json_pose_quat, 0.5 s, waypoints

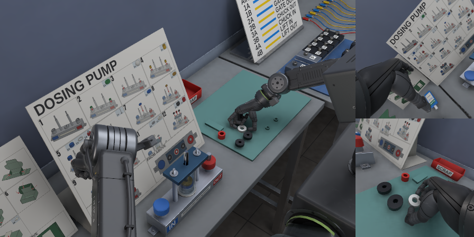R 483 -294 8, -17 40 -90, 92 39 0, 21, tips 14 16 90, 14 62 91, 5 37 63, -8 34 55, -18 33 50. L 466 288 303, 0 0 -100, -99 15 0, 60, tips 13 11 103, 13 -87 104, 5 -37 62, -9 -34 56, -18 -33 50. Base. Camera -7 587 934, 50 -56 -66, -76 -65 -2
{"right": {"position": [0.483, -0.294, 0.008], "rotation": [0.189, -0.540, -0.811, -0.123], "gripper": 0.021, "thumb": [0.014, 0.016, 0.090], "index": [0.014, 0.062, 0.091], "middle": [0.005, 0.037, 0.063], "ring": [-0.008, 0.034, 0.055], "little": [-0.018, 0.033, 0.050]}, "left": {"position": [0.466, 0.288, 0.303], "rotation": [0.001, 0.650, -0.760, 0.001], "gripper": 0.060, "thumb": [0.013, 0.011, 0.103], "index": [0.013, -0.087, 0.104], "middle": [0.005, -0.037, 0.062], "ring": [-0.009, -0.034, 0.056], "little": [-0.018, -0.033, 0.050]}, "base": [0.000, 0.000, 0.000]}

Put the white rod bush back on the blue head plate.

{"right": {"rotation": [0.188, -0.541, -0.811, -0.123], "gripper": 0.013, "thumb": [0.014, 0.020, 0.090], "index": [0.014, 0.054, 0.091], "middle": [0.005, 0.036, 0.063], "little": [-0.017, 0.033, 0.050]}, "left": {"rotation": [0.002, 0.650, -0.760, 0.001], "thumb": [0.013, 0.010, 0.103], "index": [0.013, -0.089, 0.104], "little": [-0.018, -0.032, 0.050]}}
